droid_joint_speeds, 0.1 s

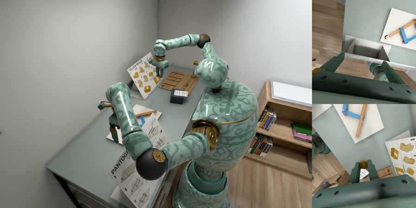R joints 150 36 -132 94 -82 99 -66, 502 -243 316, 0 0 -100, 97 -25 0, 22. L joints 152 64 -117 108 163 -129 89, 417 340 346, 0 0 -100, 0 -100 0, 110. Torso joints 277. Base. Camera 60 763 937, 33 -71 -63, -90 -43 1

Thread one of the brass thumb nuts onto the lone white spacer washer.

[0.01, 0.04, -0.01, 0.01, -0.01, 0.00, -0.02, 1.00, 0.02, -0.02, 0.00, 0.02, 0.01, 0.01, 0.03, 0.00, 0.000, -0.008, 0.211, 0.00]
